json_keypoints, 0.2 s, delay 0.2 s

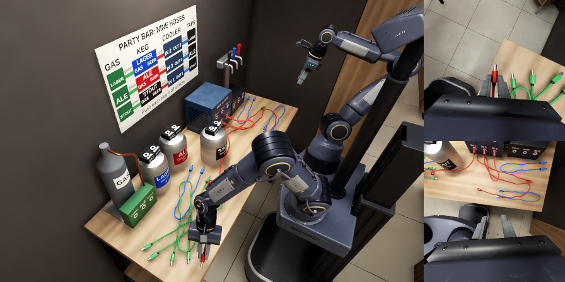R 277 -328 1162, 25 6 -97, 21 -98 0, 31. L 318 497 847, -14 37 -92, 94 34 0, 14. Base. Camera 106 814 1759, 36 -64 -68, -86 -50 1
{"right": {"points": [246.9, -334.8, 1278.5, 271.5, -303.2, 1162.6, 282.2, -352.8, 1162.4]}, "left": {"points": [334.3, 452.9, 957.7, 333.6, 502.9, 847.3, 301.9, 491.3, 847.4]}, "base": [0.0, 0.0, 0.000]}

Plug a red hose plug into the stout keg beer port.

{"right": {"points": [246.7, -334.9, 1278.5, 271.4, -303.2, 1162.6, 282.1, -352.8, 1162.4]}, "left": {"points": [331.9, 410.7, 1038.5, 327.9, 433.7, 920.3, 309.1, 426.9, 921.3]}}
